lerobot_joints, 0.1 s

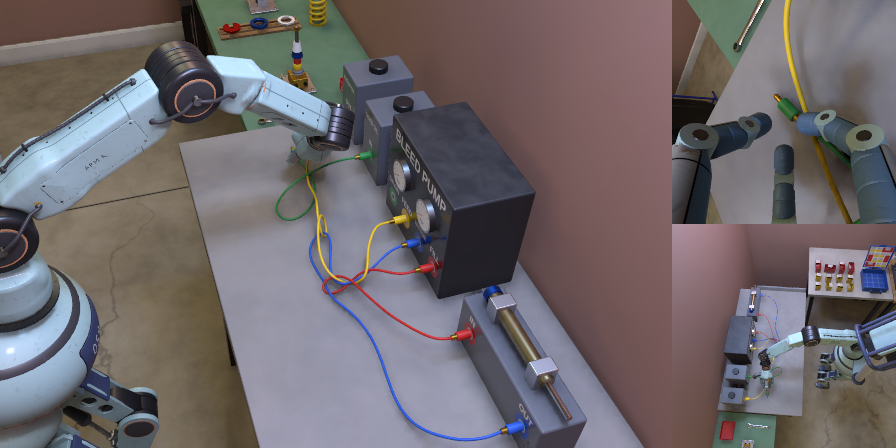R joints -21 52 73 -126 -57 -119, 516 395 907, -17 69 -70, 18 -68 -71, 25, tips 0 -20 147, 18 10 147, -17 10 147. Torso joints 278. Base. Camera 363 -894 1931, 13 70 -70, 99 -17 1
{"j1.pos": -20.8, "j2.pos": 51.7, "j3.pos": 72.6, "j4.pos": -126.3, "j5.pos": -56.6, "j6.pos": -118.7, "grip.pos": 17, "thumb_x.pos": 0.0, "thumb_y.pos": -20.4, "thumb_z.pos": 146.7, "index_x.pos": 17.8, "index_y.pos": 10.3, "index_z.pos": 146.8, "middle_x.pos": -17.4, "middle_y.pos": 10.1, "middle_z.pos": 146.6, "t1.pos": 278.2, "forward.pos": 0.0, "left.pos": 0.0, "turn_left.pos": 0.0}

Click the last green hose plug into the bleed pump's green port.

{"j1.pos": -22.8, "j2.pos": 53.6, "j3.pos": 71.7, "j4.pos": -125.0, "j5.pos": -54.3, "j6.pos": -118.2, "grip.pos": 18, "thumb_x.pos": 0.0, "thumb_y.pos": -20.2, "thumb_z.pos": 146.6, "index_x.pos": 18.1, "index_y.pos": 10.6, "index_z.pos": 146.4, "middle_x.pos": -17.7, "middle_y.pos": 10.1, "middle_z.pos": 146.6, "t1.pos": 278.2, "forward.pos": 0.1, "left.pos": 0.0, "turn_left.pos": 0.0}
